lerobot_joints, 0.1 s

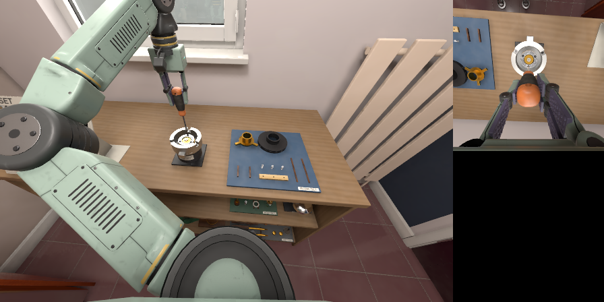R joints -64 111 67 83 71 114 154, 705 168 264, 0 1 -100, 2 100 1, 31. Torso joints 594. Base. Camera 234 1 522, 67 1 -74, 1 -100 0
{"j1.pos": -63.9, "j2.pos": 110.8, "j3.pos": 67.2, "j4.pos": 82.5, "j5.pos": 70.8, "j6.pos": 114.1, "j7.pos": 154.0, "grip.pos": 26, "t1.pos": 593.8, "forward.pos": 0.0, "left.pos": 0.0, "turn_left.pos": 0.0}

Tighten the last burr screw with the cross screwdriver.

{"j1.pos": -63.9, "j2.pos": 111.4, "j3.pos": 67.2, "j4.pos": 82.0, "j5.pos": 70.4, "j6.pos": 114.2, "j7.pos": 151.7, "grip.pos": 18, "t1.pos": 593.7, "forward.pos": -0.1, "left.pos": 0.0, "turn_left.pos": 0.0}
